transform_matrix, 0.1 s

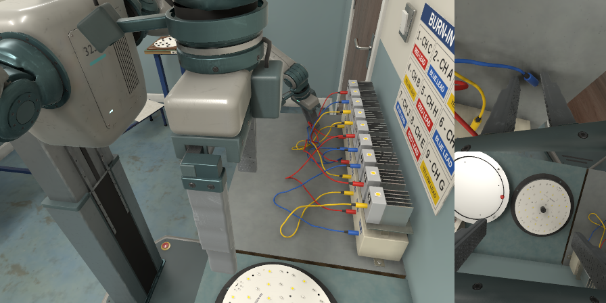R 463 -330 474, 0 0 -100, 0 100 0, 128. L 590 528 23, 31 25 -92, -60 80 1, 32. Base. Camera 522 -538 720, -22 75 -62, 97 21 -9
right matrix: -1.000 0.000 -0.003 0.463 0.000 1.000 0.001 -0.330 0.003 0.001 -1.000 0.474; gripper: 0.128
left matrix: -0.733 -0.603 0.315 0.590 -0.550 0.798 0.246 0.528 -0.399 0.007 -0.917 0.023; gripper: 0.032
base: 0.000 0.000 0.000

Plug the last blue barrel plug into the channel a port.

right matrix: -1.000 0.000 -0.002 0.463 0.000 1.000 0.001 -0.330 0.002 0.001 -1.000 0.474
left matrix: -0.733 -0.603 0.317 0.590 -0.550 0.798 0.247 0.527 -0.401 0.007 -0.916 0.018
